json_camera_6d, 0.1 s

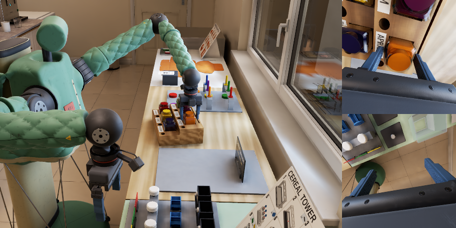R -158 218 861, -2 90 43, -17 42 -89, 110. L 93 15 1705, -2 90 43, 99 -6 16, 69. Base. Camera 860, 2 -90 -43
{"right": {"position": [-0.158, 0.218, 0.861], "rotation": [0.985, 0.089, -0.145, -0.169, 0.420, -0.892], "gripper": 0.110}, "left": {"position": [0.093, 0.015, 1.705], "rotation": [-0.166, -0.428, 0.889, 0.986, -0.056, 0.157], "gripper": 0.069}, "base": [0.000, 0.000, 0.000]}

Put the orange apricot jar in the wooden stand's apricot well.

{"right": {"position": [-0.158, 0.219, 0.861], "rotation": [0.985, 0.090, -0.145, -0.169, 0.419, -0.892], "gripper": 0.110}, "left": {"position": [0.093, 0.015, 1.706], "rotation": [-0.166, -0.429, 0.888, 0.986, -0.056, 0.157], "gripper": 0.070}, "base": [0.000, 0.000, 0.000]}
